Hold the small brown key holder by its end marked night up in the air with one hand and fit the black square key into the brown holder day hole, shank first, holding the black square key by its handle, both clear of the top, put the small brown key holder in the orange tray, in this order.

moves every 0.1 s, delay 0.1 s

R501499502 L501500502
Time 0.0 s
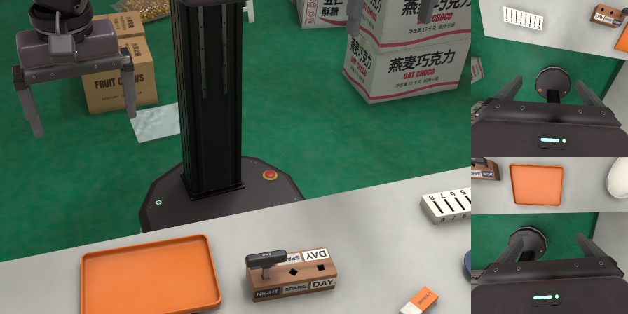C540 R452610390500600500406500466110e411529453 L557594429500600500406500466110e582518502

hold
Re508493501
Re511489504 L500499501
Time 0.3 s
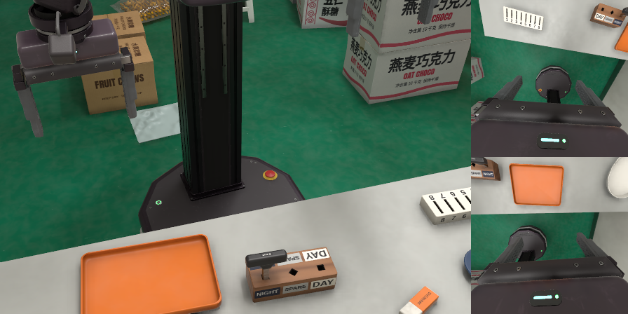C540 R452610390500600500406500466110e412527454 L557595429500600500406500466110e582518502

R501499501499497499466 L499500498499503501460
R501500500498491498500 L495503492499509504460
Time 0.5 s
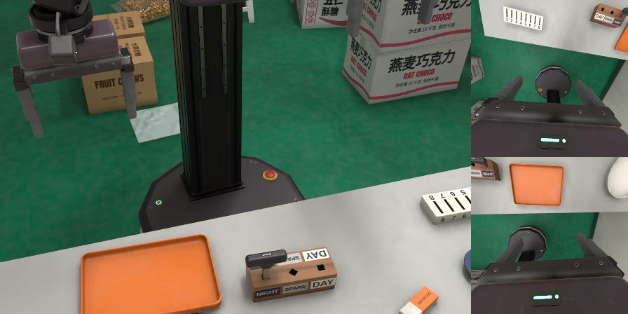C540 R452610390500600500406500466110e413526455 L557594429500600500406500466110e582518502

R501500499496485496500 L489506483498518507460
R502500499491482493500 L483510471495528511460
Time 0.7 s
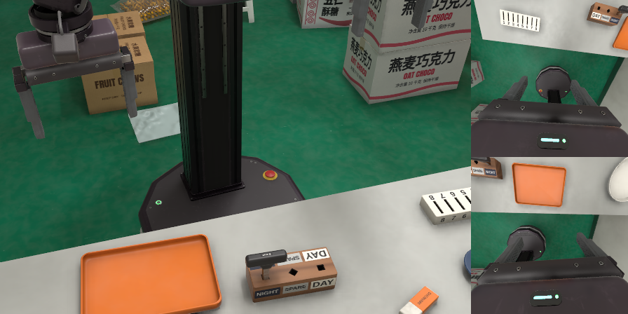C540 R452610390502600498410501457100e411526456 L556595426496600499403496476074e581520499

R502499499486485490500 L479513463492535514466
R503498498483491489500 L476514460489537515500
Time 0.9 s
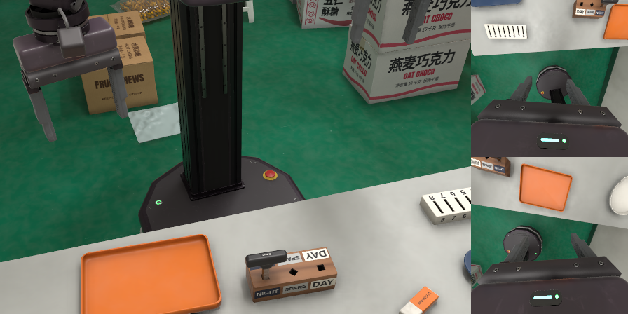C540 R452610389507600493415503448079e407527458 L553597420489599498401489493070e581522497

R504498498482496489500 L476513460486537515500e497521477
R505498499483499489500 L477513460484537515500e496523477
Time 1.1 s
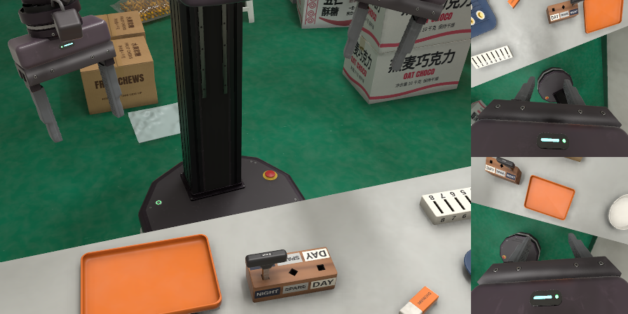C540 R453610388519596479420502440076e392535465 L546601409474596495407477529044e581528490

R507498499484501489500 L477512460481537515500
R507499498485501489500 L477512461479535514500
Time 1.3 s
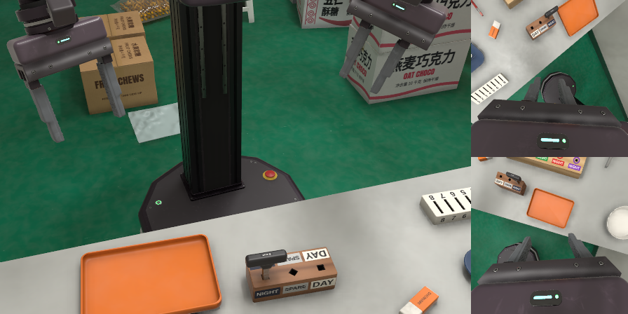C540 R453610388525592470420502440076e388539467 L542604402465593493418473551036e580531488

R507499497487501489500 L479511463477533513500
R507499498488501490500 L481509468475532512500
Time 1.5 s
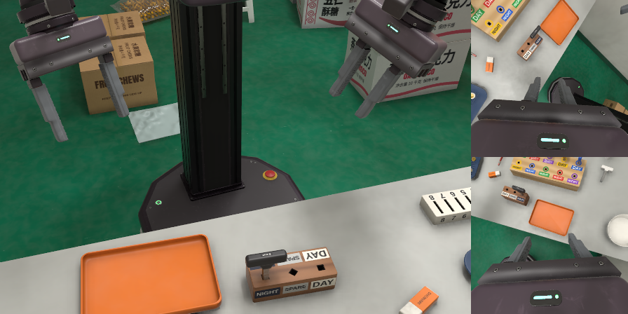C540 R455610387532585459420502440076e381549471 L537606393453588491438475574036e580537482

R508500498489500491500 L485506476477527510500
R510500498490499491500 L491503485482518507500
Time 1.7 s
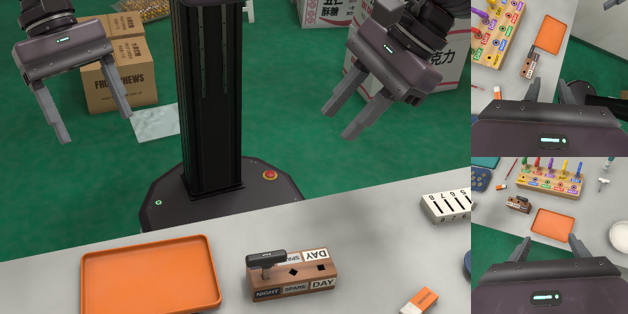C540 R457610386539578451420503441076e377560473 L533609385443581489461485591036e579544478

R513502497490498491500e500569502 L496500493489510505500
R518506495489496490500e505559505 L499499499495504502500
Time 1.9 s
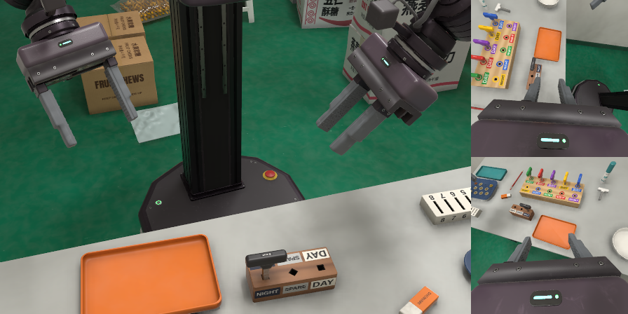C540 R459610385544571446420504440076e375575473 L530610381436576487476496597036e578548476

R520509493489494491500
R522510492491493493500
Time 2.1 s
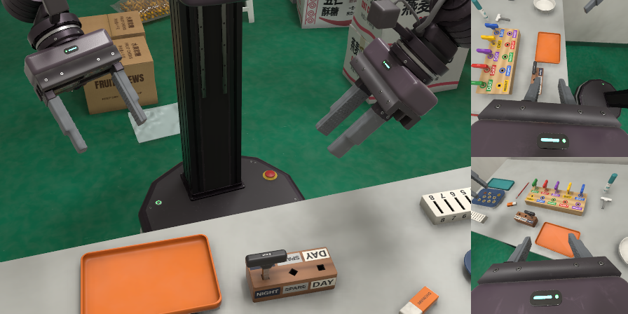C540 R464612383553561441423505436076e377593475 L530610381435575486480500598036e579549476

R522509492494492496500
R519508494496492498500
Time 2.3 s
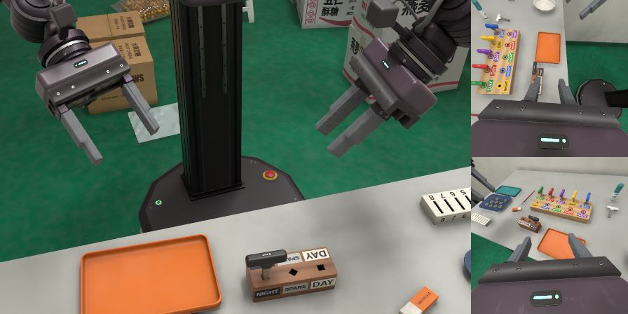C540 R469614381559555441427504431076e378594474 L530610381435574486480500598036e579549476

R514507495497494500500
R511505497498495500500
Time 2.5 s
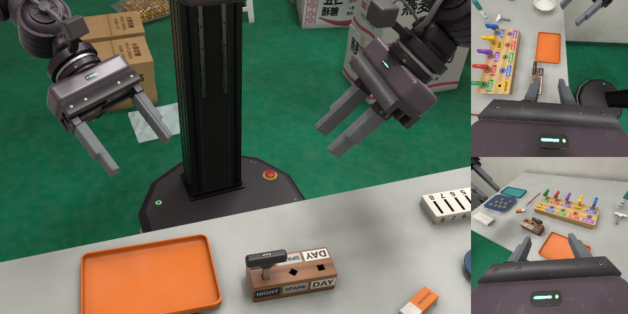C540 R473616379563553443431503427076e379594472 L530610381435574486479500598036e579549476

R508503499499496500500
R506503500500496501500
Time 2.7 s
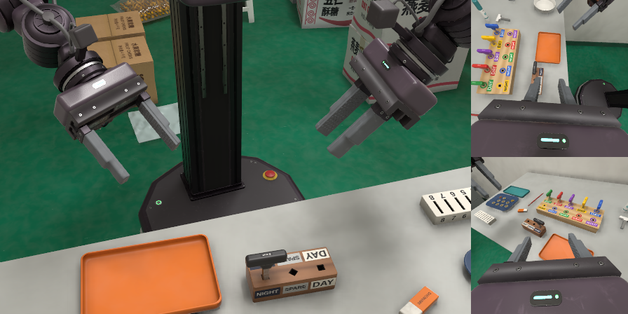C540 R475617378565552445434502425076e380595471 L530610381435574486479500598036e579549476

R505502500500497501500
R505502499500497501500
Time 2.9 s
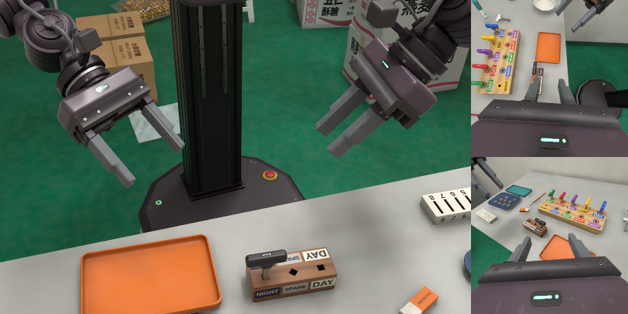C540 R476618378566553446436501423076e381596469 L530610381435574486479500598036e579549476

R506503499500497501500
R508504499499496501500
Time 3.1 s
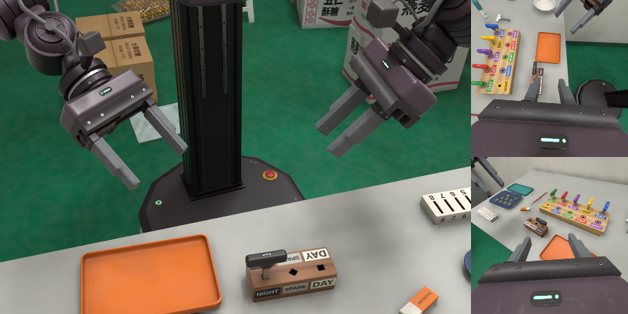C540 R477619377566553448437501422076e382597469 L530610381435574486479500598036e579549476

R512507496499493502500
R518510493500489503500
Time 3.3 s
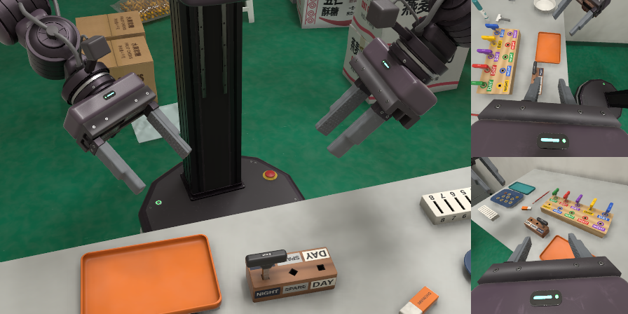C540 R479620377567554449440500420076e383599467 L530610381435574486479500598036e579549476

R524514491500485504500
R526515491500483505500
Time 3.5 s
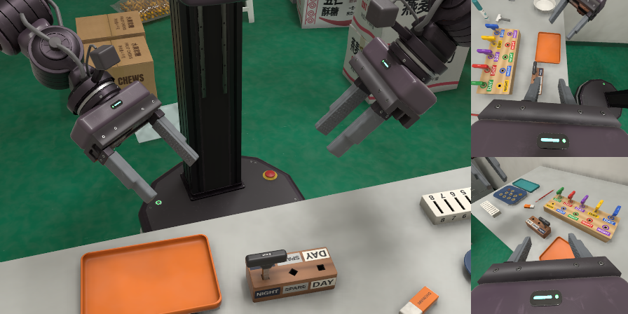C540 R484623374571556457449499414076e391603459 L530610381435575486479500598036e579549476

R525514492501483505500
R522513493501484504500
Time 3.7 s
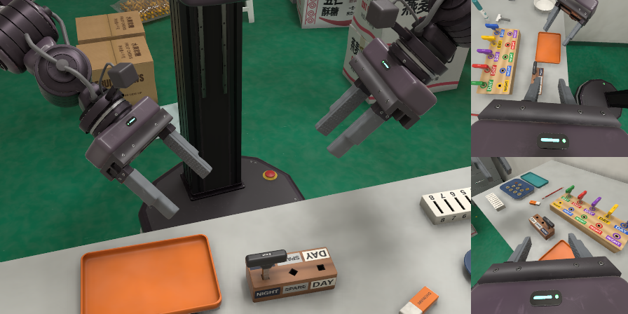C540 R488626373573558465458497409076e395604456 L530610380435575486479500598036e579549476

R520512494500485503500
R518510495500486502500
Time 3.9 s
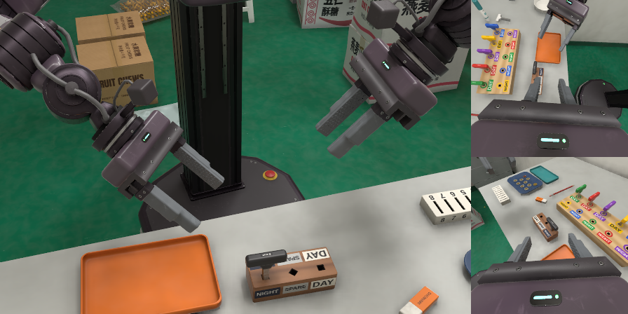C540 R494630370576561477473497404076e405604447 L530610381435575486479500598036e579549476

R517509495501487502500
R516509496501487502500e530483476
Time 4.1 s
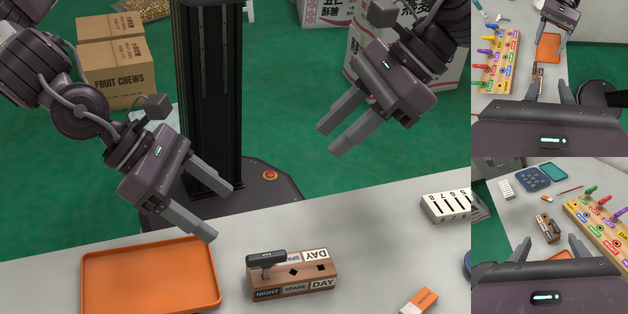C540 R497632369577562483481497402076e408603444 L530610381435574486479500598036e579549476

R515508496501488501500e527478479
R512506496501490500500e528479481
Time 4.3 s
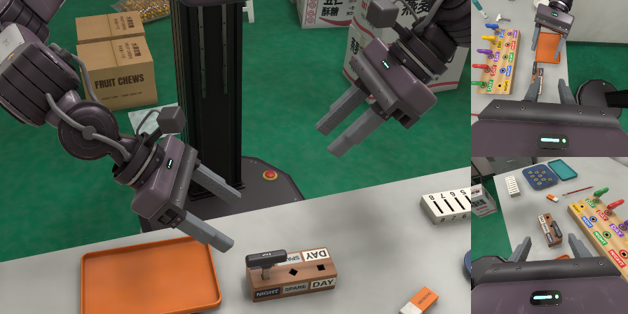C540 R502635367578563494494498400076e417598437 L530610381435575486479500598036e579549476

R511506498501490500500e530478483
R511506498500491500500e533479483
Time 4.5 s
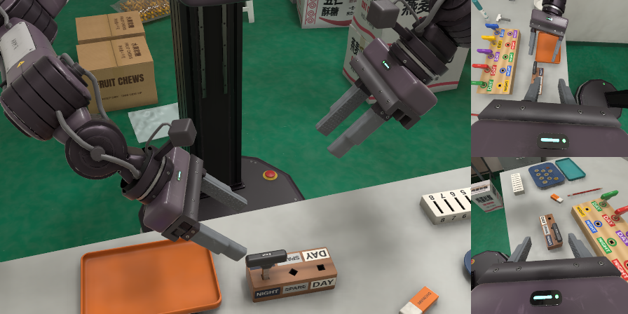C540 R504636366578563499500499400076e420596435 L530610381435575486479500598036e579549476

R511505498500491500500e539476485
R511507500501491500500e549474486
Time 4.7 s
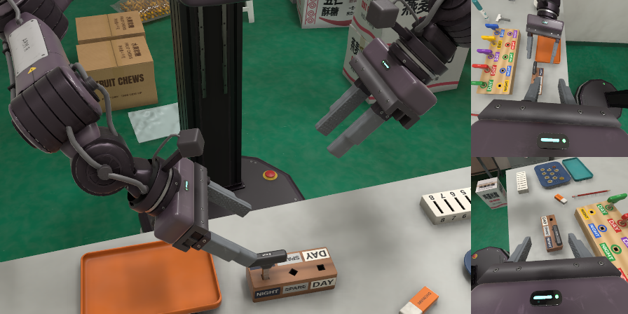C540 R507638365578562507509499400076e430588431 L530610381435575486479500598036e579549476

R509505499501493499500e554475490
R506502499500495499500e546482495
